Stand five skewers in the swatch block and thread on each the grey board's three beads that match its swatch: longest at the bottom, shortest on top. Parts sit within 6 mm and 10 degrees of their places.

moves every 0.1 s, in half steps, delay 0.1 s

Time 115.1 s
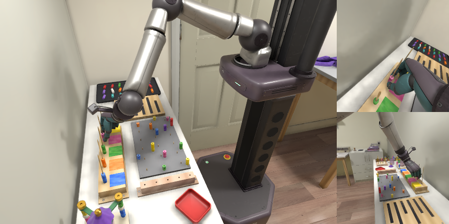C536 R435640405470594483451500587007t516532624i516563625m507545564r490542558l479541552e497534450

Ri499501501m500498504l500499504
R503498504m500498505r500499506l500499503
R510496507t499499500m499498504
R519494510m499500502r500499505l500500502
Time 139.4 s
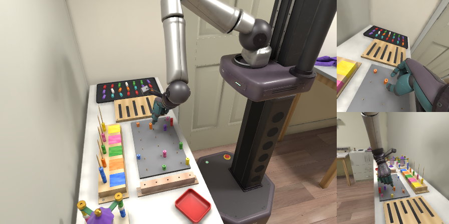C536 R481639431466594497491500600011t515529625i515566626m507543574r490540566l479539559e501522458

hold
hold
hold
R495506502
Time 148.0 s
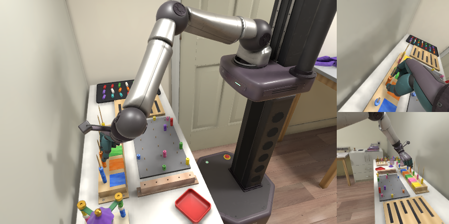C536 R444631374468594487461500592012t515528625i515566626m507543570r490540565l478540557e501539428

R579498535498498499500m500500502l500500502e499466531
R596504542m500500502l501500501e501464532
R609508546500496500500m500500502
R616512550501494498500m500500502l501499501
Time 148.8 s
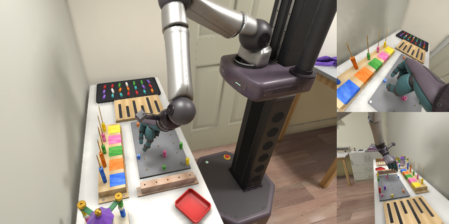C536 R477633388469594485458500591012t515528625i515566626m506543574r490540566l479539560e502526436

R619514549e504498493
R612512548501494498500
R599512544
R582510537501494498500
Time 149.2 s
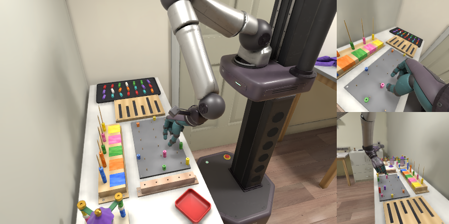C536 R498636397469594484455500589012t515528625i515566626m506544574r490540566l479539560e504525435

R561508526
R542506520500496500500
R522508514
R510510510
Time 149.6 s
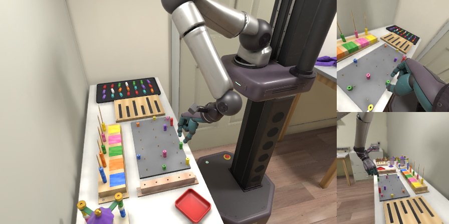C536 R511638402470594484452500588012t515528625i515566626m506544574r490540566l479539560e504525431

R503510506
R500508504
hold
R500502504
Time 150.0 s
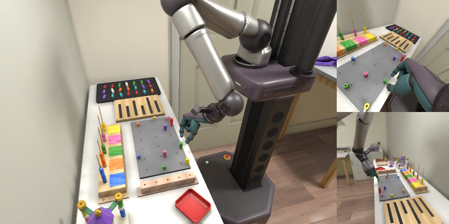C536 R512640403470594483452500587012t515528625i515566626m506544574r490540566l479539560e504527431

hold
hold
hold
R496504500
R492510498
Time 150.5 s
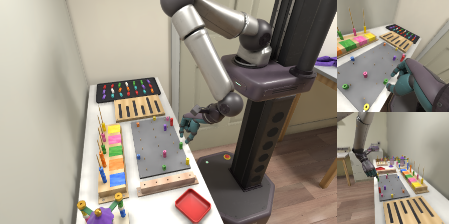C536 R512640403470594483452500587012t515528625i515566626m506544574r490540566l479539560e504527431

R488520496
R488526493
R491528495
R494526499
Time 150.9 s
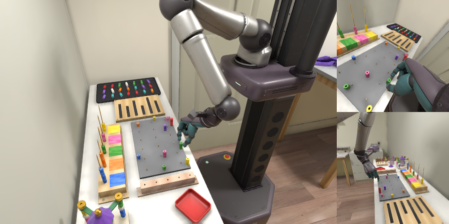C536 R509644402470594484452500587012t515528625i515566626m506544574r490540566l479539560e503529430

R497518501
R501512503
hold
R502502501
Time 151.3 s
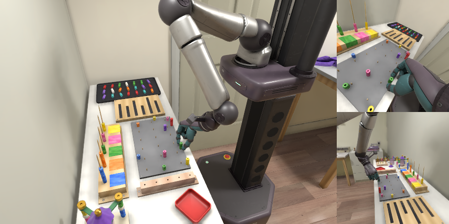C536 R509647402470594483452500587012t515528625i515566626m506544574r490540566l479539560e502533428

hold
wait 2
R501498503t500506500i501494500
hold
R499498502t499506500i500494500
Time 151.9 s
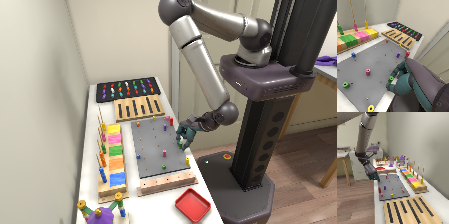C536 R509647402470594483452500587010t515529625i515565626m506544574r490540566l479539560e502533428

Rt499506500i500494500
Rt500506500i500494500
Rt501503499i501496499
Rt501507497i501492497m500500498r500500498l500501498
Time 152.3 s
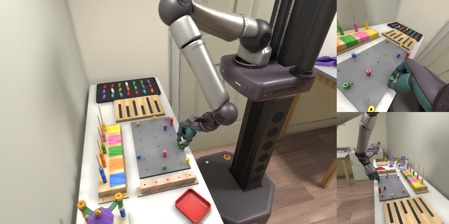C536 R509647402470594483452500587002t514535625i515559627m506544574r490540566l479539560e502533428

Rt501508497m500500497r500500497l501500497
R501498503t501511497i501490497m500500497r500500497l501500497
R501492503m500500497r500500497l500500497
R501482503t501510497m500500497r500500497
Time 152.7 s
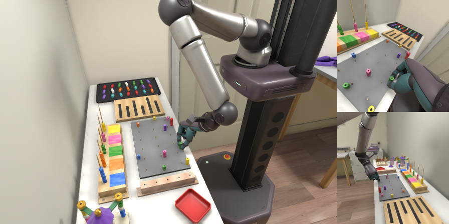C536 R508647402470594483452500587001t515535625i516558626m506544572r490540563l479539557e502533428

R502464501m500500497r500500497l500500498
R499448502m500500497r500500497l501501498e507462526
R488430501
R471420498m500500497r500501498l500501499
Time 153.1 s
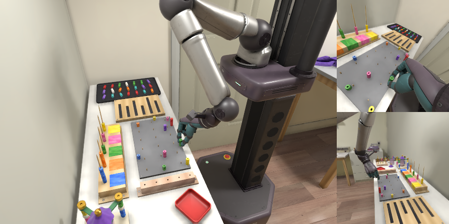C536 R508642401470594483451500587000t515536625i516558626m506544568r490540560l479540554e503528430

R438420492
R412430487
R390440485m500500499r500501499l500501499
R384446484e504476548
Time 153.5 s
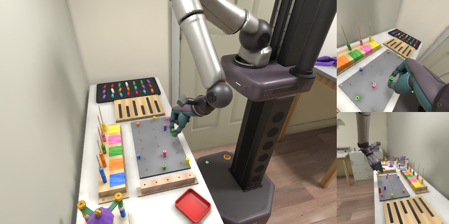C536 R499629400470594483452500588000t515536625i516558626m507544565r490541558l479541553e506517440

R382448483e501486541
R382450483
R382450483
R382450483
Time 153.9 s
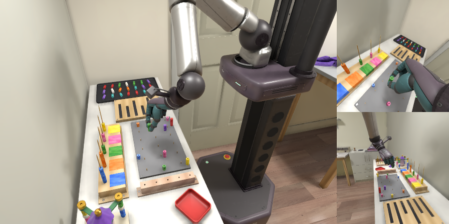C536 R478619396471594484452500588000t515536625i516558626m507544565r490541557l478541552e507514447

R381448485
R384450484
R397456486
R414464488
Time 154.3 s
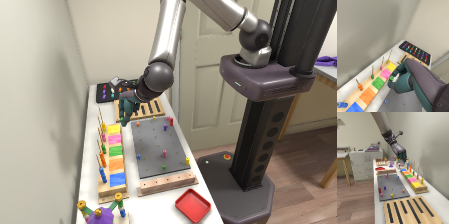C536 R456610393471594484452500588000t515536625i516558626m507544565r490541557l478541552e506514449

R437472491
R457480495
R477492501
R489504503
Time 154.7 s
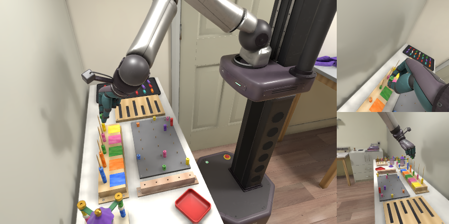C536 R443605391470594484452500587000t515536625i516558626m507544565r490541557l478541552e505516448

R497510505
R500508504
hold
hold
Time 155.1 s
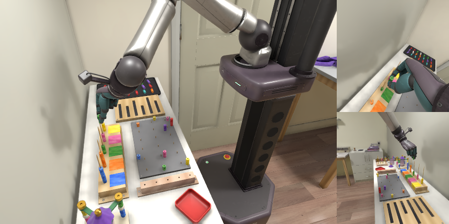C536 R441606391470594483452500587000t515536625i516558626m507544565r490541557l478541552e504517448

hold
R493502496
R482506491
R482508491
R489508494
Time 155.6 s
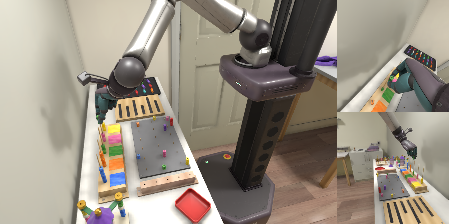C536 R440607390470594483452500588000t515536625i516558626m507544565r490541557l478541552e504519447

R498508499
R502510501
R501512503
R501516503
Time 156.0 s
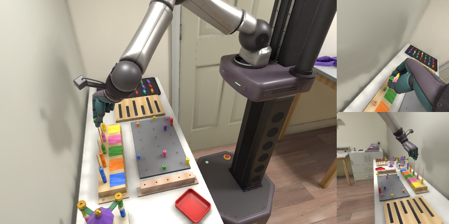C536 R439609389470594483452500587000t515536625i516558626m507544565r490541557l478541552e503521446

R501524503
R503532504
R503544504e486530497
R501554503t502509498i502490497r499501500
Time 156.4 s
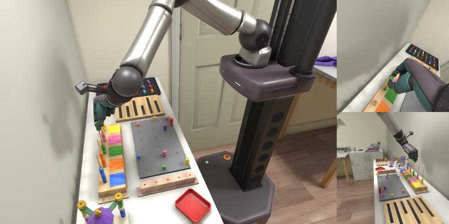C536 R438613389470594483452500588000t515536625i516558626m507544565r490541557l478541552e502523445

R501562503
R501562503
R501556503
R501546503
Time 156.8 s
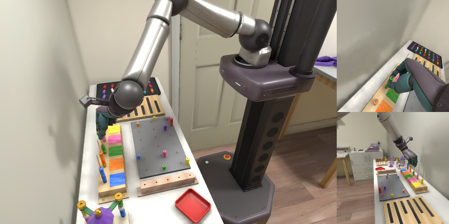C536 R438624390470594483452500587001t515535625i516558626m507544565r490542557l478541552e499529444

R502530501
R503518504
hold
hold
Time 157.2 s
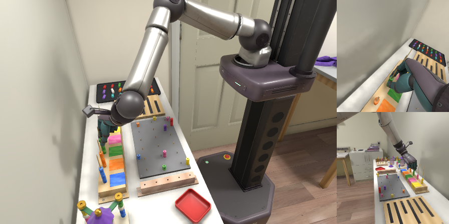C536 R438631390470594483452500587001t515535625i516558626m507544565r490542558l478541552e498533442

hold
hold
Rt501507498i501493498
Rt500502499i500498499
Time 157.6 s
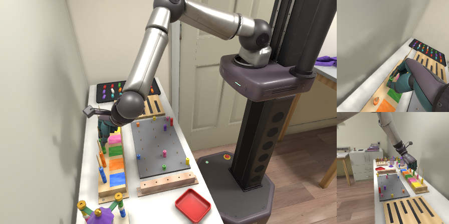C536 R438631390470594483452500587001t515535625i516558626m507544565r490542558l478541552e498533442

Rt500499500i500501500
Rt500497500i500503500
Rt500495500i499505500
Rt500492499i499508499m500499503r500498503l500499502
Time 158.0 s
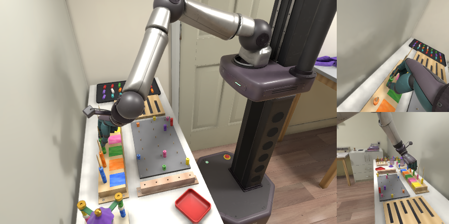C536 R438631390470594483452500587005t515533625i516560626m507544565r490542558l478541552e498533442

Rt500495499i499505499m500498504r501497504l501497503
Rt500498500m500500507r500499506l500499503
R504498502l500500502
R509496505t500501500i500499500r500501503l500500502
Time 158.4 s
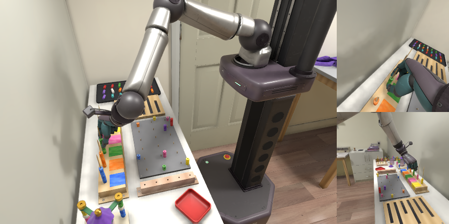C536 R438631390470594483452500587013t515527625i515566625m507543571r490540563l478540555e498533442

R518494509m500500502r500500502
R534492518m500500502r500500502l500500502
R552494521
R577500518l501500502
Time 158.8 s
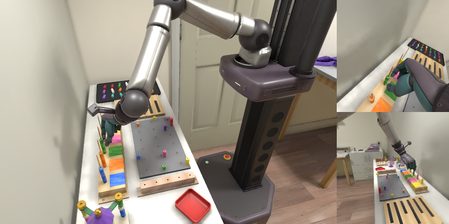C536 R442630391470594483452500587011t515528624i515565625m507543574r490540566l478539558e498531443

R596506510
R609512504
R615516500
R618518499e506496480
